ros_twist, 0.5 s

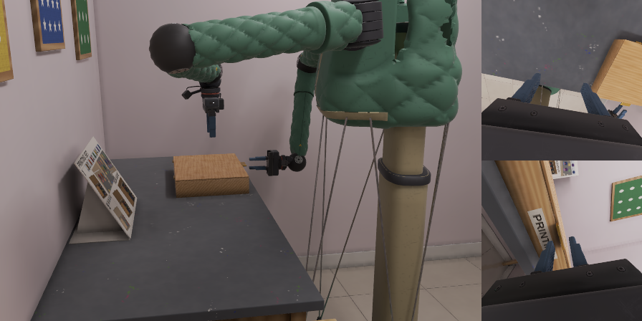R 428 -466 73, 97 23 2, -2 0 100, 29. L 536 17 313, 0 0 -100, 24 -97 0, 79. Base. Camera 280 1697 635, 9 -97 -24, -100 -9 -1

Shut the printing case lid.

right_twist: {linear: {x: -0.094, y: -0.028, z: 0.041}, angular: {x: 0.01, y: -0.01, z: 0.01}}
right_gripper: {position: 0.069}
left_twist: {linear: {x: 0.000, y: 0.000, z: 0.000}, angular: {x: 0.00, y: 0.00, z: 0.00}}
left_gripper: {position: 0.079}
cmd_vel: {linear: {x: 0.000, y: 0.000}, angular: {z: 0.000}}
